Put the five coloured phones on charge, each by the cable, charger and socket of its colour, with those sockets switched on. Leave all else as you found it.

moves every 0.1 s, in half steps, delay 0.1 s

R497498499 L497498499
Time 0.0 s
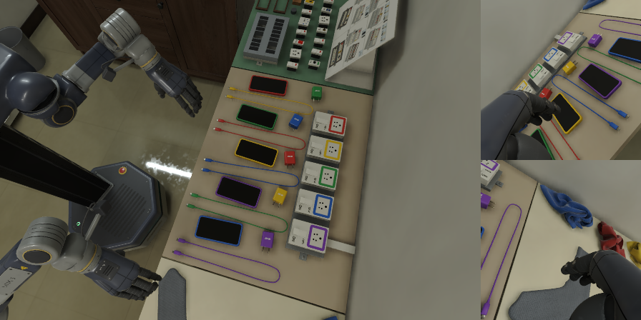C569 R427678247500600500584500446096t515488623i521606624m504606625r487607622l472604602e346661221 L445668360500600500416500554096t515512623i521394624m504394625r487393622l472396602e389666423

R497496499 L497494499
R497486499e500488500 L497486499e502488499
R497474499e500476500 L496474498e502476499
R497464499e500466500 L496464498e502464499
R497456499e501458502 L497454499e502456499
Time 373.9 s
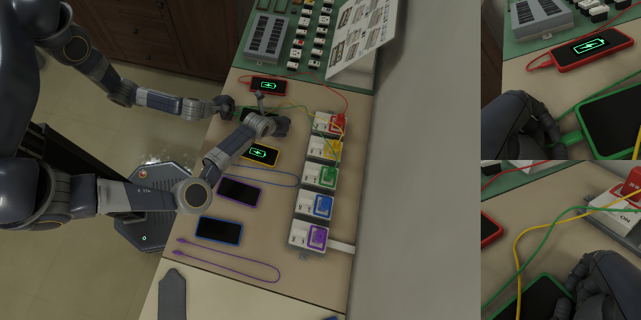C569 R521730376480589540598515514000t520544599i516574607m506545563r490543557l478542551e460664288 L482732387540591489476499403000t518459604i519446605m507455562r490457556l478458551e384700395

Rt498487505i502489497
Rt498488504i502490498
Rt498490503i502490498
Rt498492504i501491499m500499502r500500501l501500501
Rt498494503m500499503r500499502l501499502
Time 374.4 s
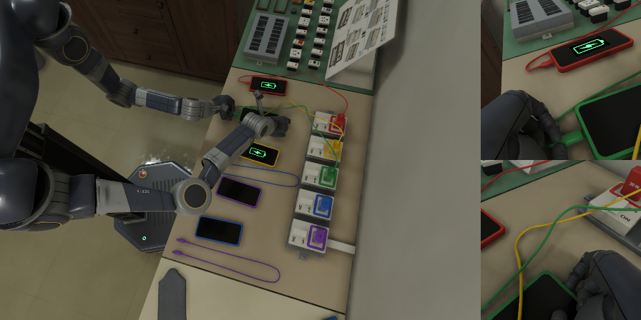C569 R520730376480589540598515514015t519531603i516577608m506546562r490543556l478542550e460664288 L482732387540591489476499403000t518459604i519446605m507455562r490457556l478458551e383700394

Rt498494503i501491499m500499504r500499503l501499503
Rm500499504r500499503l500499503 L512504496500506500500
Rt499498502i502488498 L512506496500508500500
Rt499502501i502485497m501500500 L512506499500512500500
Rt499506500i503481495m500500498r500501499l500500499 L512508499500514500500
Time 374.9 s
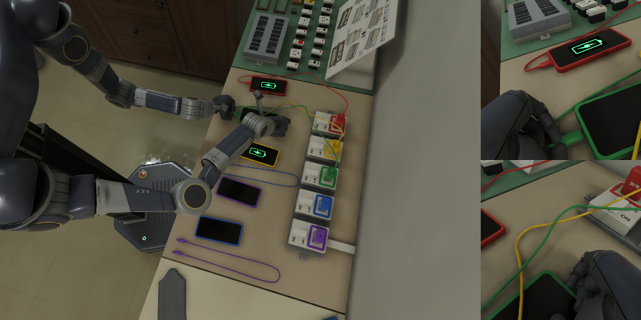C569 R520730376480589540598515514017t519528604i516578608m506544568r490542560l478540554e460664288 L483732387540591488473499404000t518459604i519446605m507455562r490457556l478458551e383700394

Rt500512497i504475491r500501498 L513508498500512500500
Rt501517494i506470487m500501498l501501498
Rt500515495m500501498r499501498 L517508496499504498500
R472520512t500506499i505474489m500501498r499501498l500501498
R467518513t499497504i504480493m500500498 L515506494
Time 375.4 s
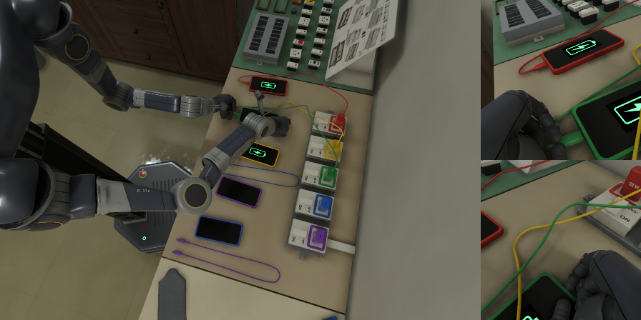C569 R521731375480589540598515514001t520544599i516573607m506545564r490543557l479541552e460664288 L483732388540591486468499405000t517459603i519446605m507455562r490457556l478458551e380701391

R466518514t498491505i503484495r500500498 L515506494501504502500
Rt497487506i502487497m500500499 L515506494501506502500
R464520515t497486505i501489498 L516506491501506502500
Rt498488504i502490498
Rt498490504i502489498 L514506493499504498500
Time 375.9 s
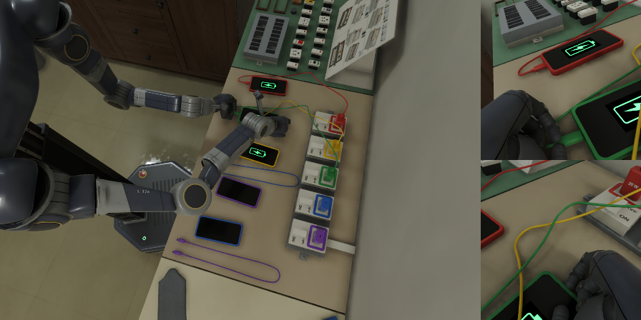C569 R520730375481589540598515514011t519535602i516577608m506545563r490543556l478542551e460664288 L484732388539591487468500405000t517459603i519446605m507455562r490457556l478458551e381701393

R470522516t498492504i501489499m500500502r500500501l501500501 L514506493
Rt498495503r500499502l501499502
Rt498498502i502485497
Rt499502501i503481496r500500501l500500501
Rt500507499i504476493l500501500
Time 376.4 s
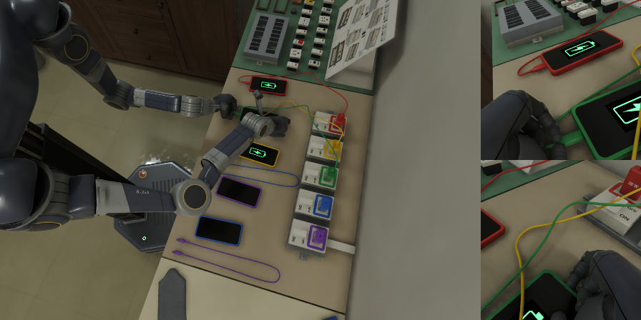C569 R520730375480589540598515514017t519530603i516579608m506545564r490542558l478541552e460664288 L484732388540591486468500405000t517459604i519446605m507455562r490457556l478458551e381701392

Rt500512497i505472490m500500499r500501499l500501499
Rt501515495i506469487
Rt500511497 L513506491498500501500
Rt499504500i505473489m500500499r500500499l500500499 L515506490500498500500
Rt498497503i504477492 L514506488500498500500
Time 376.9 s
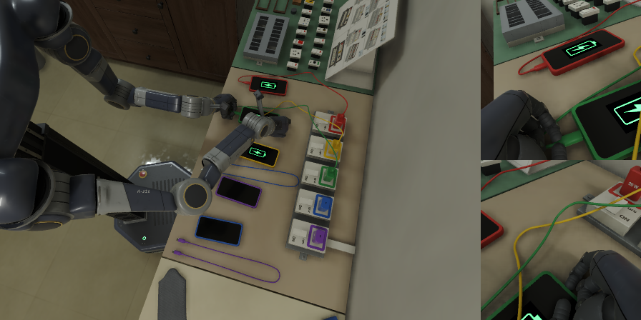C569 R521730375481589540598515514002t520544599i516576607m506545564r490543557l478542552e460664288 L484732388540591486470499405000t517459603i519446605m507455562r490457556l478458551e381701393

Rt498492504i503480494 L515506487497498499500
Rt498489505i503484496
Rt498487505i502486497 L516506489501504502500
Rt498488505i502488498 L516506489502506503500
Rt498489504i502488498
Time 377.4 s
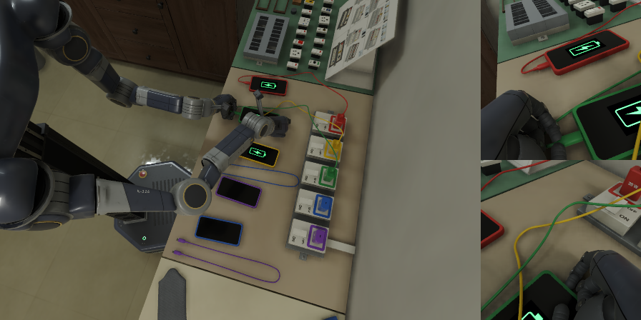C569 R520730375481589540598515514011t519535602i516579608m506545563r490543556l478542551e460664288 L484732388540591488473499404000t517458603i519446605m507455562r490457556l478458551e384700395

Rt498491504i502488499m500500501l501500501
Rt498492504i502488499m500499502r500500502l501499502 L516506489500504500500
Rt498496503i502486498r500499502
Rt499500502i503482497
Rt499505500i504477495
